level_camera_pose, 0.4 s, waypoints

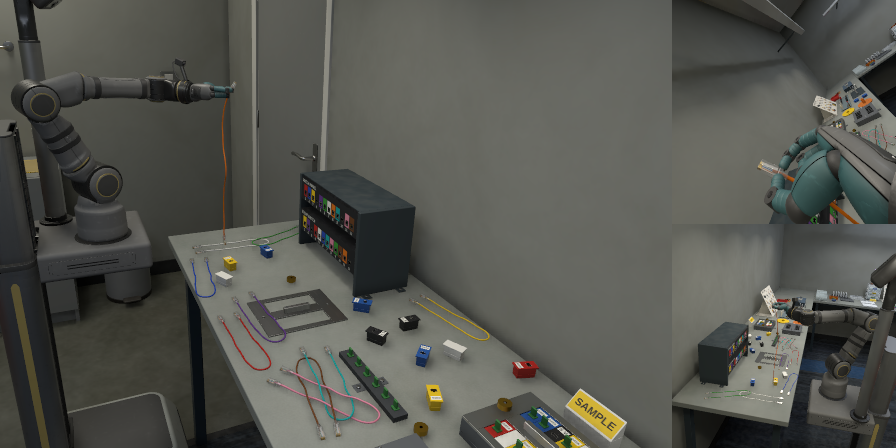R -275 200 1501, 90 3 45, 44 1 -90, 2, tips 16 28 90, 17 48 91, 6 38 53. Base. Camera 706, 2 36 93, 100 -5 0
R431550625590503545544501410002t500500500i500500500m500500500 B500500500

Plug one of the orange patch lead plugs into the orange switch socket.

R454551599589506544544501410000t502515492i502485490
